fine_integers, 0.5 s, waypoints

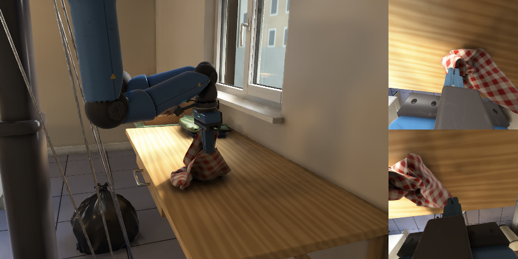R 404 -84 969, 9 1 -100, 4 -100 0, 2. L 499 148 969, 7 -1 -100, -6 -100 0, 2. Base. Camera 42 -926 1264, 34 91 -25, 94 -34 2
40408,-8430,96942,-31340,-573,-1391,226,49859,14763,96887,31341,-963,1090,236,0,0,0

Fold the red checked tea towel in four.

44496,-10578,104285,-31189,-436,-2869,0,51441,14905,104245,31239,-925,2202,0,-10,-18,-2
